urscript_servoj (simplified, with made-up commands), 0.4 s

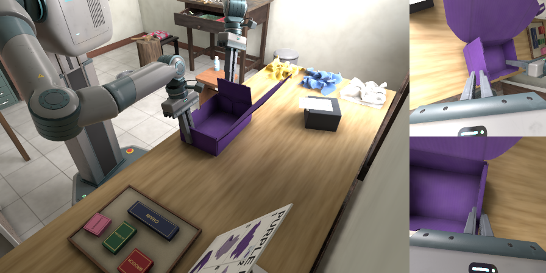R joints 66 30 -84 109 -124 90 -92, 583 -110 29, 20 -4 -98, -18 -98 0, 9. L joints 88 45 -99 103 95 -54 42, 629 134 141, 11 -45 -89, -25 -88 41, 13. Torso joints 735. Base. Camera 952 -718 617, -35 69 -63, 90 43 -4
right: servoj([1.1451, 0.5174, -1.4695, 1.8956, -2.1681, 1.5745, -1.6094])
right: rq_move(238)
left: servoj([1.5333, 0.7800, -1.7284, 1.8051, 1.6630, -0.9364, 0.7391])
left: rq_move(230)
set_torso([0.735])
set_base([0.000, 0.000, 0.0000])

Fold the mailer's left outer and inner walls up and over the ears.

right: servoj([1.1469, 0.5184, -1.4683, 1.8983, -2.1673, 1.5769, -1.6063])
right: rq_move(255)
left: servoj([1.4851, 0.7078, -1.7813, 1.7821, 1.5644, -0.8792, 0.8162])
left: rq_move(94)
set_torso([0.734])
set_base([0.000, 0.000, -0.0005])
